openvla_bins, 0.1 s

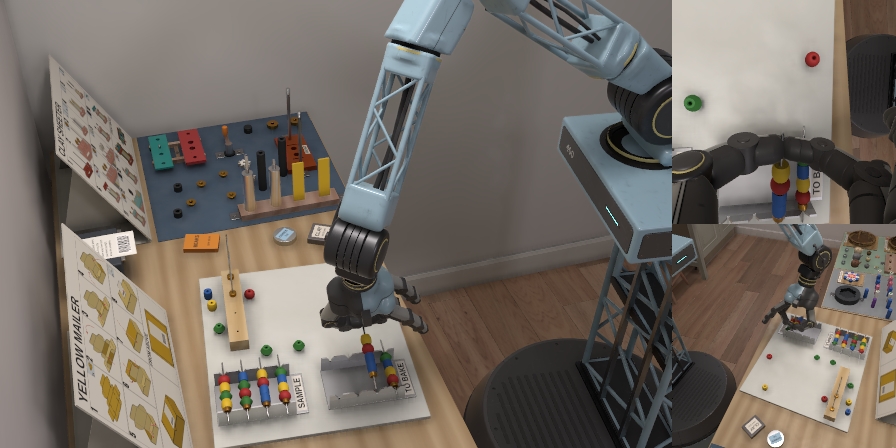R 49 179 1565, 6 52 85, 98 -18 4, 0, tips 0 -11 157, 30 102 172, 0 7 160, -30 103 173. Camera 1228, 0 -77 -63

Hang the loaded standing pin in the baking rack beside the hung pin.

129 130 130 125 128 128 0 128 128 128 128 128 128 128 128 128 128 128 128
